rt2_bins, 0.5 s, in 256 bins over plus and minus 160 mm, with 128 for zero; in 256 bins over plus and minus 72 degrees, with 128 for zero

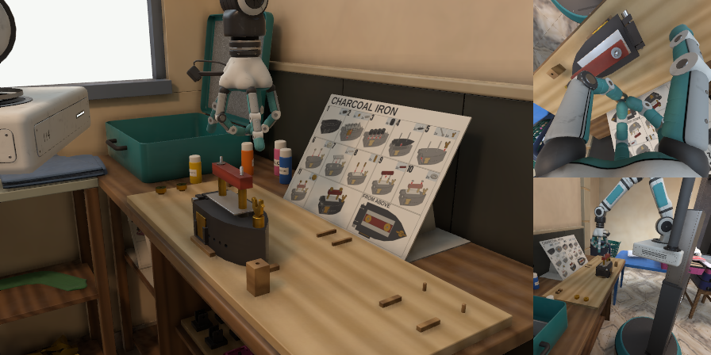R 458 203 230, 0 1 -100, 90 44 1, 12, tips 0 -13 132, 94 -30 143, 8 11 133, -8 11 133, -97 -31 142. Base. Camera 398 -746 428, 10 95 -29, 99 -10 -1

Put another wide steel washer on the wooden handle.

0 116 69 119 129 128 126 255 128 128 128 128 128 128 128 128 128 128 128 128 128 128 128 128 128 128
